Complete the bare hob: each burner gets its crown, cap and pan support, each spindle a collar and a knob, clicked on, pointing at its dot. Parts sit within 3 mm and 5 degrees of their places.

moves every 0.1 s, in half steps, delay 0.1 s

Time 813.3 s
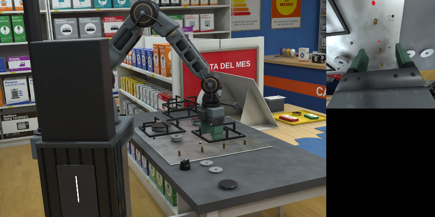C513 R536607563500600501540501408069e482494575

R503508363498502499500
R502508365
R502510365
R503510363
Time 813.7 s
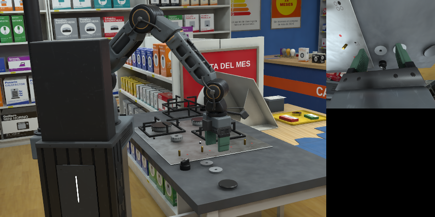C513 R536608539500600501540501408069e482499565

R503510363
R503508368
R502508376
R503506402
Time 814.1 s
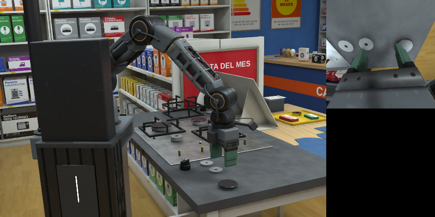C513 R537610511500600501540501408069e483509551

R501506434
R500502468
R500502489
hold
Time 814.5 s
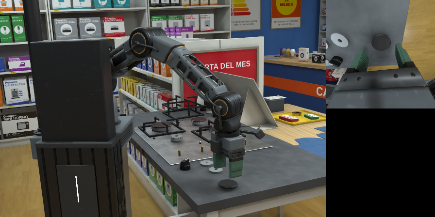C513 R537611496500600500540501408069e483517543

hold
hold
hold
R502514501
R502530501
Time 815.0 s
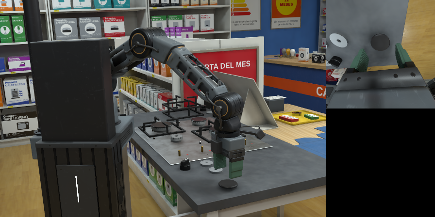C513 R537611495500600500539500408069e483517543

R499542502
R499542502
R499536502
R500524500
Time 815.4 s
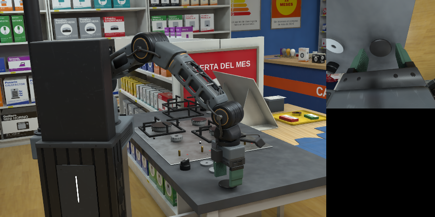C513 R537619496500600500539500408069e485521542

R500512500
hold
hold
R500500500500502500474
hold
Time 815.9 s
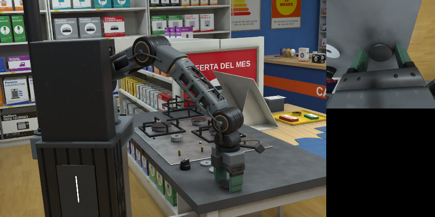C513 R537622496500600500539500408069e486523541

R500500500500500500500
hold
hold
hold
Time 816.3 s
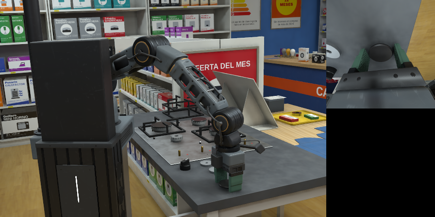C513 R537622496500600500539500408055e486523541

hold
hold
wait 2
R500482500
R498464506
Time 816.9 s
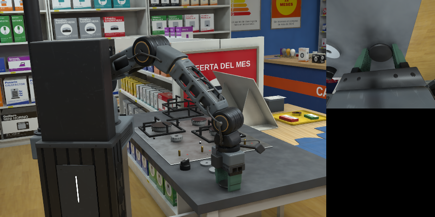C513 R537622496500600500539500408054e486523541

R493440523
R486430551
R477440579500502500500
R470464602
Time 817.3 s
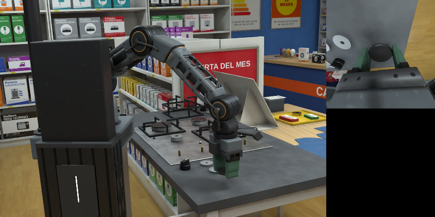C513 R536611501500600500539500408054e483513546

R465482615502504501500
R465492620
R462496621502504501500
R462496621501504503500
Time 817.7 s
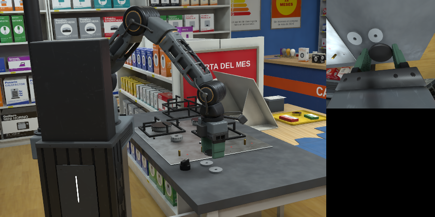C513 R529606523501600500537499407054e478498558

R465496620502504501500
R466496618500506500500
R465496620500506500500
R465496620502504501500
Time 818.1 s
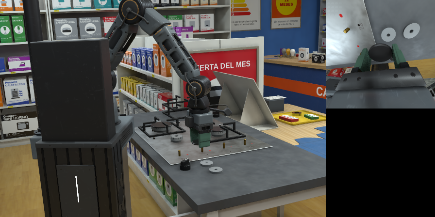C513 R521605548500600500534499406054e473489570

R463498619502504501500
R463498619502504501500
R464496621502504501500
R464496621502504501500
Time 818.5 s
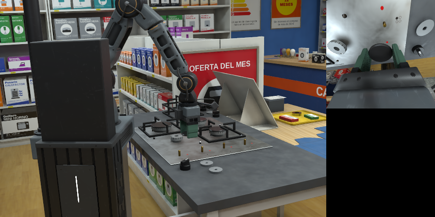C513 R513604573500600500531500405054e468484582

R464496617502504501500
R468496608
R475498583502502501500
R484498556
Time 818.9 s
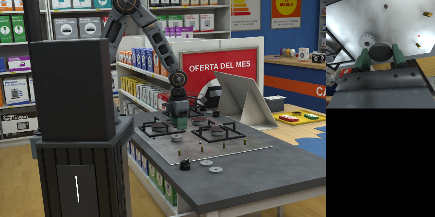C513 R506604597500600500528500404054e463481593

R493500529
hold
hold
hold
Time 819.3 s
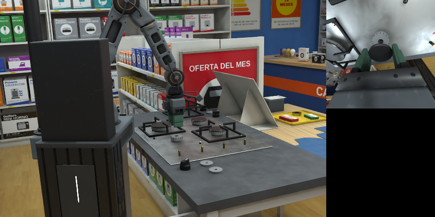C513 R503604604500600500528500404054e462480596

R500518500
R500536500
R502548501
R500550500
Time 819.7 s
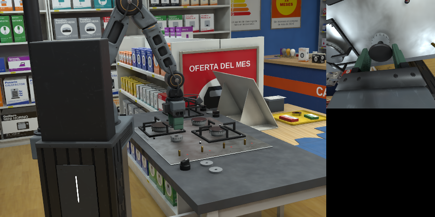C513 R504608604500600500528500404054e468484597

R498542499
R500528500
R500514500
hold
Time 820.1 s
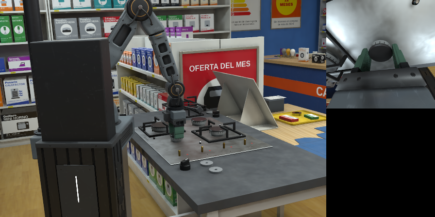C513 R504616604500600500528500404054e474487598

hold
R500502500500500500510
hold
hold
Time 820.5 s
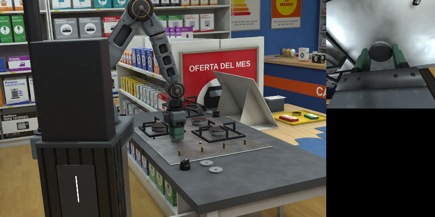C513 R504616604500600500528500404054e474487598

hold
hold
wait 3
R499480502
R500460506
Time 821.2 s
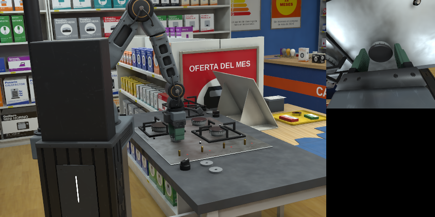C513 R504617604500600500528500404064e474488598

R500438526
R501426552500500500461
R504438586
R506460610499498502500
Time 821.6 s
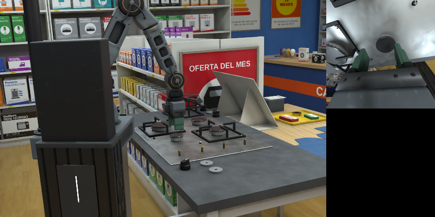C513 R504603612501600500528500404063e461481600

R507478623
R504486629500496500500
R504490629
R505490627502496501500
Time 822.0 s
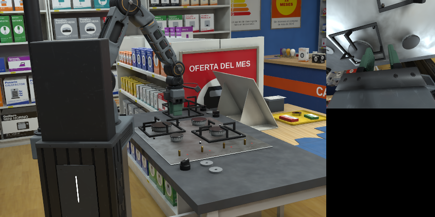C513 R505599634500600499529499404032e461482608

R506490625502496501500
R505490627502496501500
R505490627500496500500
R504490629500496500500
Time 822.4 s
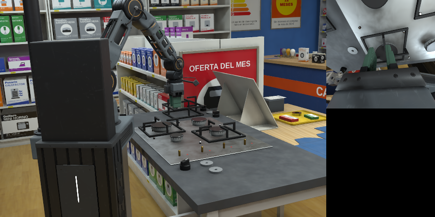C513 R506596663500600499532499405025e463489623

R505490627502496501500
R506490625502496501500
R506492625502496501500
R505492627502496501500
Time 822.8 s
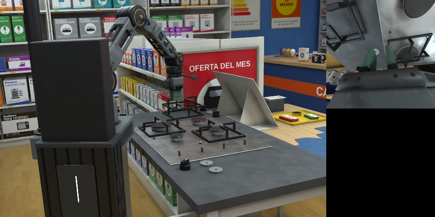C513 R507594686500600499535499406025e464496632

R506492621501496498500
R504490614
R502494587502498501500
R503498557
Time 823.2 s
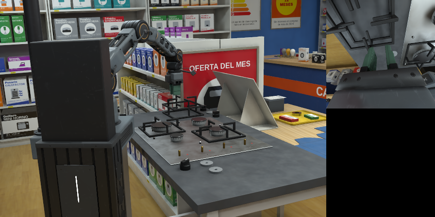C513 R508592712500600499537499407025e466511646

R504500527
hold
R499500502
hold
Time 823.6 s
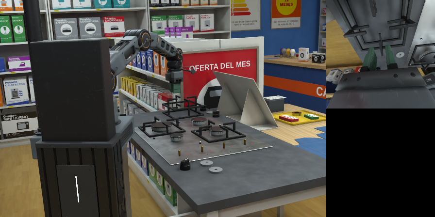C513 R509591720500600500537500407025e467518650

R500502500
R502514501500502500500
R501530503500506500500
R501542503
R500544500
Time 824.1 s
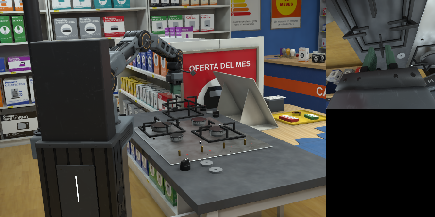C513 R509594720500600500536500407025e467520651

R500534500501500498500
R500526500
R500514500
hold
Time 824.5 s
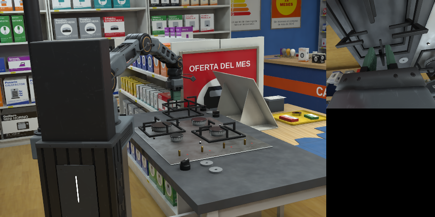C513 R509602720500600500535500406025e468523652

hold
R500498500500500500475
hold
hold
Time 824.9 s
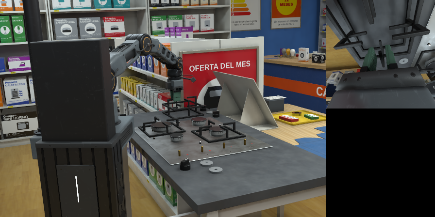C513 R509602720500600500535500406025e468523652

hold
hold
hold
hold
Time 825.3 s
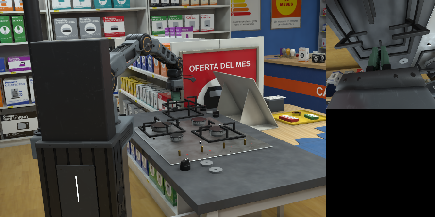C513 R509602720500600500535500406006e468523652

hold
R500482496
R498466484500502500500
R497456449500510500500
R494460412500518500500
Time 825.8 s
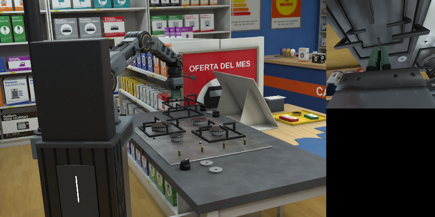C513 R509598718500600500534500406006e468520651

R493472387501532498500
R491486378501542498500
R490496375498552499500
R490496375498558499500
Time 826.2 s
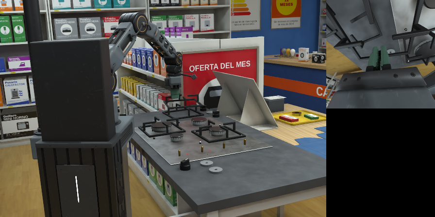C513 R507595691500600500503500400006e464497634

R491494376500562500500
R491494378500562500500
R491496378498564499500
R490496380498564499500
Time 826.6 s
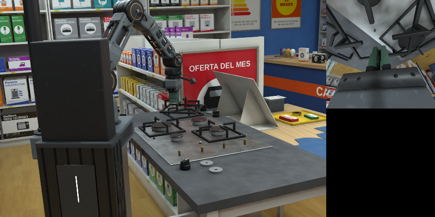C513 R505594668500600501464500407006e462489624

R492496380498564499500
R491496378498564499500
R491496376498560499500
R490496373498558499500
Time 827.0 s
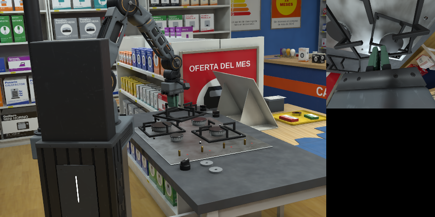C513 R502594642500600500426500433006e458482611

R491500376498550499500
R491506387498542499500
R495514416498528499500
R497518449498516499500
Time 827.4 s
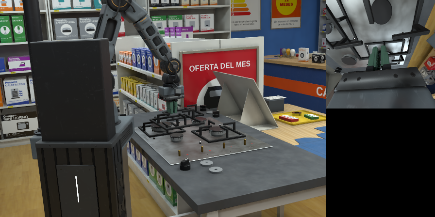C513 R500595618500600501407500462006e453478599

R501512477
R500502494497502501500
hold
R502498501498500499500
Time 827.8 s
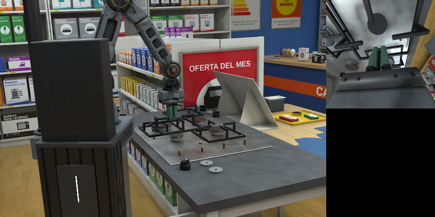C513 R500597614499600500406500467006e455478598

hold
R501500498
R501510498
R501524498498500499500
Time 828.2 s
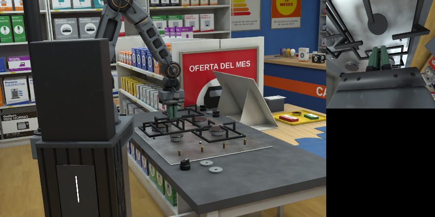C513 R500598613500600500406500467006e455478598

R503540499
R503550499
R501546498
R500532500
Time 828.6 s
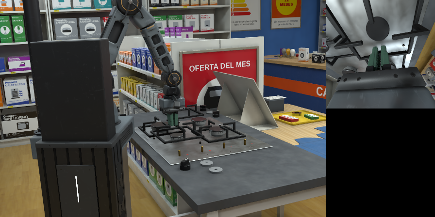C513 R501608613500600500406500467006e465483601

R500522500
R500516500
R500510500
hold
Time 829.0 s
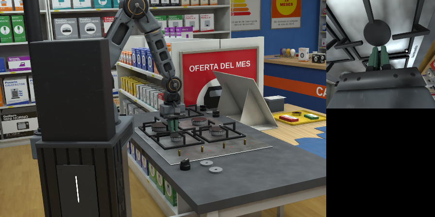C513 R501612613500600500406500467006e469485603

hold
hold
R501502498500500500510
R501502498500500500509
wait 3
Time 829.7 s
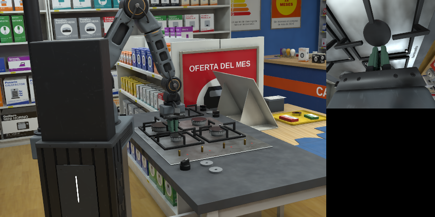C513 R501612613500600500406500467006e469485603

R500500500
hold
hold
hold
R500480500500500500509
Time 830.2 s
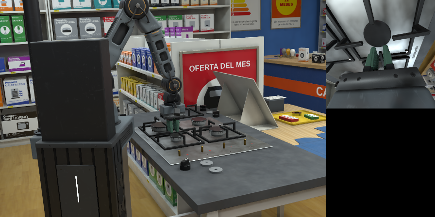C513 R501613613500600500406500467015e469485603

R500460506
R503452542500494500500
R507458580500486500500
R509476611500472500500
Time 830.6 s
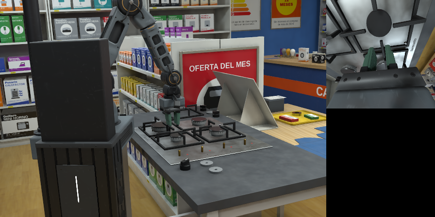C513 R501604621500600500407500462024e462482604

R509490624500458500500
R509498629500446500500
R509500629500440500500
R508502626502436501500
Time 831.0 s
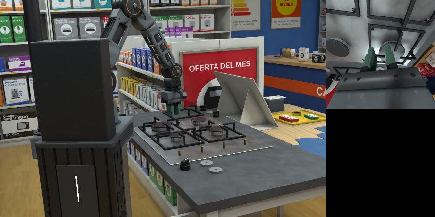C513 R503603644501600499423500437024e462484612

R509502624501434503500
R509502622502432501500
R508502620502432501500
R508502620500432500500
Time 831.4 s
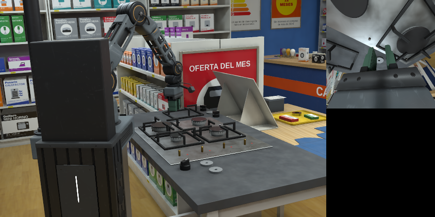C513 R505603673500600500467500406024e465493628

R510502620500434500500
R510500625502436501500
R510500627502438501500
R509502622502446501500
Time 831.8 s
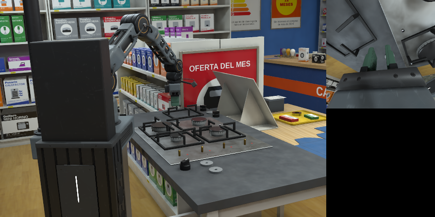C513 R507603699500600499513499401024e467506642

R508502615500456500500
R507502591500468500500
R504502560503480499500
R503500529
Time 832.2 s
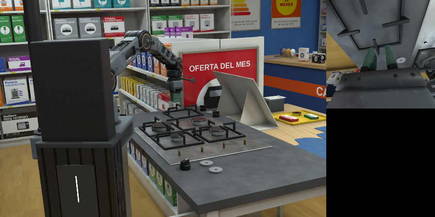C513 R508603717500600499536499407024e468519650

hold
R502500501500500500500
R500500500
hold
R500504500
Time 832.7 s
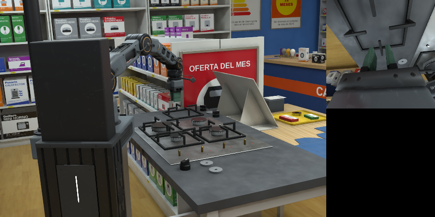C513 R509603720500600500538500407024e468523652

R502516501500504500500
R502530501500506500500
R502540501
R500542500
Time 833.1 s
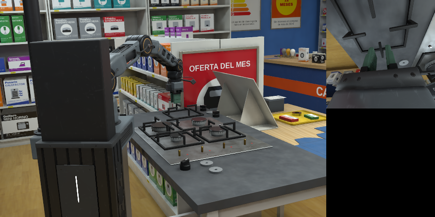C513 R509606720500600500536500407024e468525653

R500536500
R500526500
R500512500
R500504500
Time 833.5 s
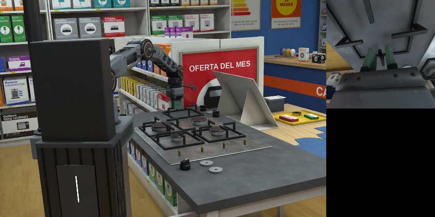C513 R509614720500600500535500406024e469529654

hold
R500500500500500500475
hold
hold
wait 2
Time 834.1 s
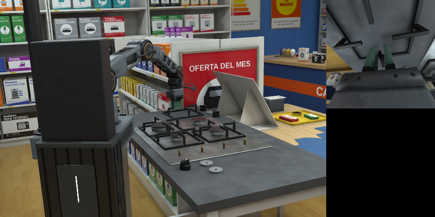C513 R509614720500600500535500406014e469529654

hold
hold
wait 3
R500482500
R502464494
